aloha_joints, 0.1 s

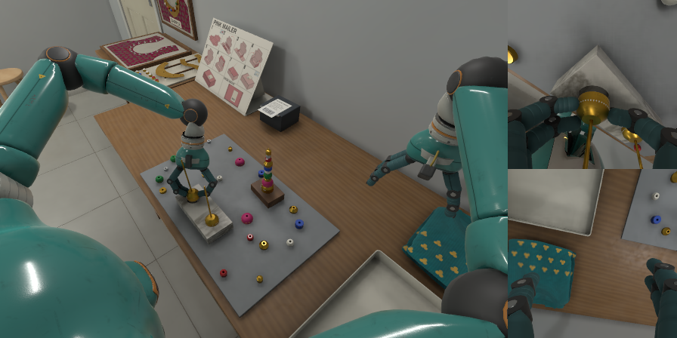R joints 117 71 -66 68 97 -107 -65, 596 -343 224, 0 1 -100, 0 100 1, 126, tips 0 -75 146, 12 74 147, -12 74 147. L joints 127 64 -107 105 -52 71 -7, 415 136 53, -38 -14 -91, 50 -87 -7, 28, tips 0 25 130, 12 -22 131, -12 -19 130. Torso joints 387. Base. Camera 135 -301 642, 56 43 -71, 59 -80 -2
[2.213, 1.116, -1.866, 1.836, -0.903, 1.242, -0.117, 0.22, 0.000, 0.025, 0.130, 0.012, -0.022, 0.131, -0.012, -0.019, 0.130, 2.037, 1.246, -1.160, 1.182, 1.694, -1.871, -1.135, 1.00, 0.000, -0.075, 0.146, 0.012, 0.074, 0.147, -0.012, 0.074, 0.147, 0.387, 0.000, 0.000, 0.000]

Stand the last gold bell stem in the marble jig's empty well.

[2.200, 1.097, -1.868, 1.812, -0.893, 1.256, -0.122, 0.11, 0.000, 0.021, 0.128, 0.012, -0.018, 0.130, -0.012, -0.018, 0.130, 2.037, 1.247, -1.160, 1.183, 1.695, -1.870, -1.135, 1.00, 0.000, -0.075, 0.146, 0.012, 0.074, 0.147, -0.012, 0.074, 0.147, 0.387, 0.000, 0.000, 0.000]
